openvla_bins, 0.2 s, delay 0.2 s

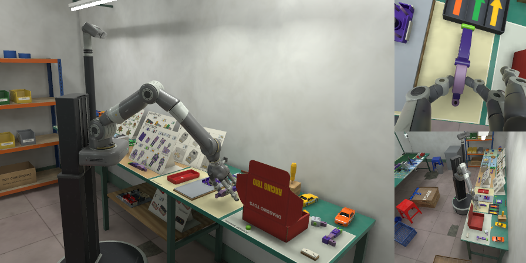R 138 314 1587, 26 86 43, 77 8 -63, 20, tips 0 -25 175, 30 98 176, 0 18 177, -30 99 175. Base. Camera 1558, 3 -97 -24

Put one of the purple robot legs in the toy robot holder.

127 109 126 128 105 122 8 128 128 128 128 125 129 128 128 128 128 127 128 128 128 128
